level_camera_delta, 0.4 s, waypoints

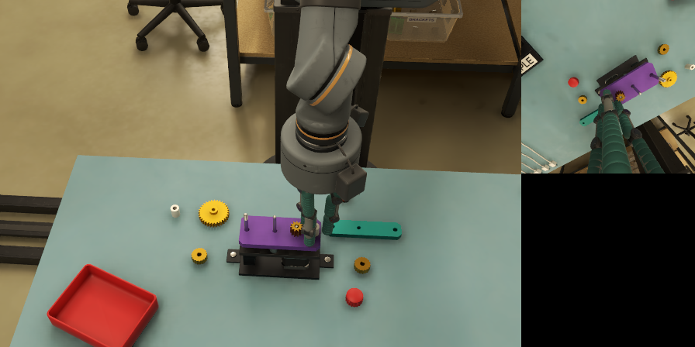R 62 767 552, 0 100 0, -100 0 -10, 23. Base. Camera 857, -2 76 65, 100 2 0

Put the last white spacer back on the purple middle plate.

R500453500500498500500
